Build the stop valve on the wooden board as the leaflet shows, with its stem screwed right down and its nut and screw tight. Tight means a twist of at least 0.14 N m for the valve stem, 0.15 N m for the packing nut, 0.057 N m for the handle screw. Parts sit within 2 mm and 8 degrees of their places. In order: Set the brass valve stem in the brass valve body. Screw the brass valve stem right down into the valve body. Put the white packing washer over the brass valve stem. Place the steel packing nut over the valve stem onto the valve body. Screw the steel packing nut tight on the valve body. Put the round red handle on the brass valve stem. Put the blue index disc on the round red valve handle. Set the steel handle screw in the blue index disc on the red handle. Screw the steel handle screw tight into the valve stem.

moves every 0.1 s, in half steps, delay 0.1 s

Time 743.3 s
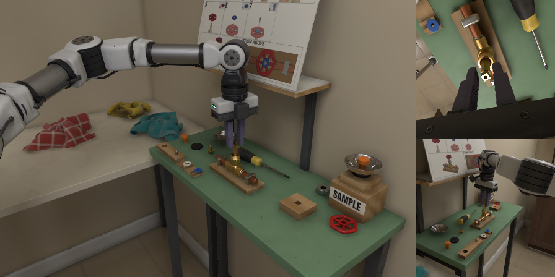C525 R516594444500600501588500547020e426536457

R500494500500442500500
R500496500499464502500
hold
R500498500500496500500
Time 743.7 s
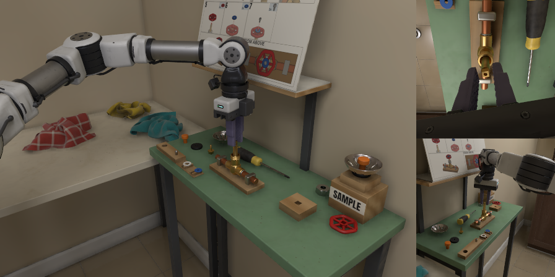C525 R516593444500600500565500576020e426534456

R500500500
hold
hold
R500500500500500500480
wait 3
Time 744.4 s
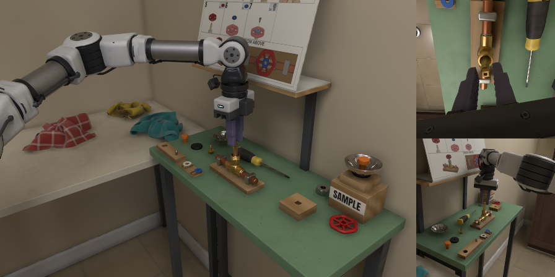C525 R516593444500600500565500576020e426534456

hold
hold
R500500500500506500500
R500500500500522500500
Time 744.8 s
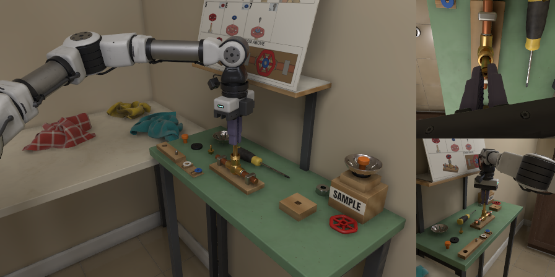C525 R516593444500600500565500576008e426534456

R500500500500548500500
R500500500500580500500
R500500500500604500500
R500500500500614500500
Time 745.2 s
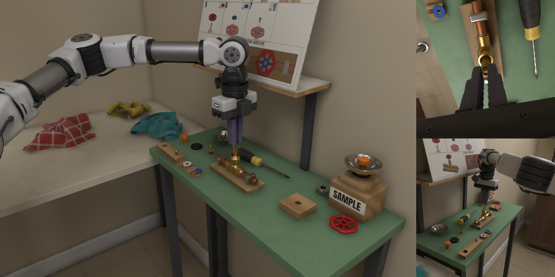C525 R516593444500600500585500552008e426535457

R500500500501614498500
R500500500501614498500
R500500500500614500500
R500500500500614500500
